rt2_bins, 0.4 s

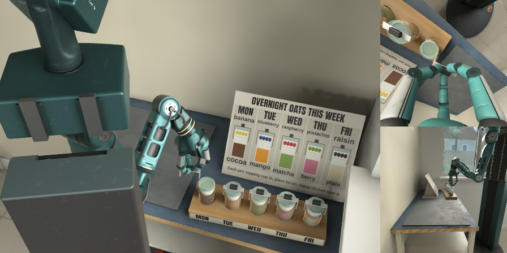R 290 -227 984, 0 1 -100, 30 95 1, 12, tips 0 -13 153, 14 8 152, -13 7 152. Base. Camera -588 -162 2012, 71 -5 -70, -9 -100 -2

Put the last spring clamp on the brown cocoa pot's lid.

0 115 95 120 128 128 120 255 128 128 128 128 128 128 128 128 128 128 128 128
